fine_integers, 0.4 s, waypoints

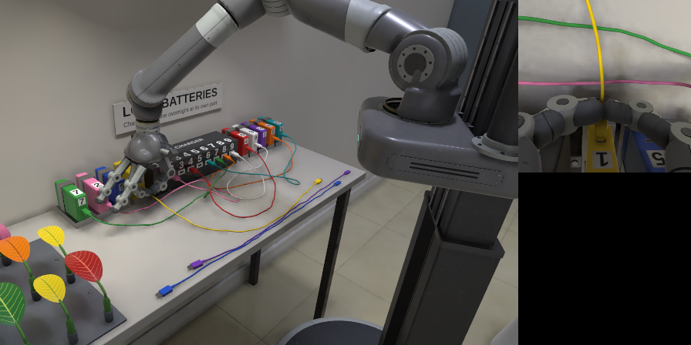R 667 4 50, -2 9 -100, 45 89 7, 0, tips 0 -13 158, 30 122 159, 0 7 161, -30 126 155. Base. Camera 223 848 608, 16 -88 -46, -97 -22 8
66734,405,4967,-7169,-30111,-1312,0,0,-1334,15823,3034,12217,15924,0,666,16069,-3034,12576,15547,0,0,0

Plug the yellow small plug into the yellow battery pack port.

67730,67,5172,-6421,-30316,-1296,0,0,-455,15314,3034,12653,15483,0,-736,15164,-3034,12582,15539,5,0,2
